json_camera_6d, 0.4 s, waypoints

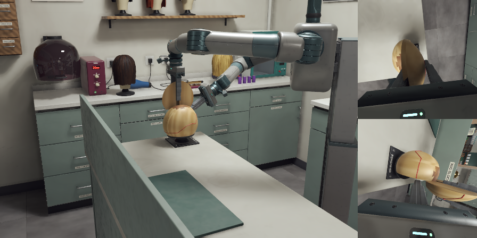R 55 -45 1871, -74 61 -29, -44 -75 -49, 0. L -14 -115 1828, 1 96 28, -39 -26 88, 49. Base. Camera 635, -1 -96 -28
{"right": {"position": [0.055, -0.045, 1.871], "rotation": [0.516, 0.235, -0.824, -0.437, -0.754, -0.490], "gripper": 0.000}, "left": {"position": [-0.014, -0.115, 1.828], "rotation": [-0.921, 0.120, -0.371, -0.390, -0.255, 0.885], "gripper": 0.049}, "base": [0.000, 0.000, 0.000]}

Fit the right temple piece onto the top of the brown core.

{"right": {"position": [0.055, -0.045, 1.871], "rotation": [0.516, 0.235, -0.824, -0.437, -0.755, -0.489], "gripper": 0.000}, "left": {"position": [-0.014, -0.105, 1.829], "rotation": [-0.921, 0.120, -0.371, -0.390, -0.255, 0.885], "gripper": 0.038}, "base": [0.000, 0.000, 0.000]}
